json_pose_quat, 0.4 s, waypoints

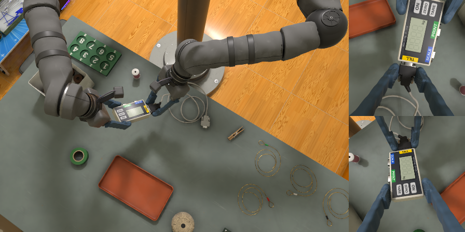R 657 -137 167, -15 30 -94, 77 64 8, 59. L 595 -44 117, 42 -40 -82, -76 -65 -7, 31. Camera 826 69 989, -24 -5 -97, -19 98 0
{"right": {"position": [0.657, -0.137, 0.167], "rotation": [0.133, -0.413, -0.894, -0.106], "gripper": 0.059}, "left": {"position": [0.595, -0.044, 0.117], "rotation": [0.097, 0.862, -0.407, 0.287], "gripper": 0.031}}

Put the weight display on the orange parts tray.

{"right": {"position": [0.652, -0.129, 0.164], "rotation": [0.144, -0.409, -0.895, -0.108], "gripper": 0.049}, "left": {"position": [0.591, -0.041, 0.117], "rotation": [0.100, 0.858, -0.407, 0.296], "gripper": 0.022}}
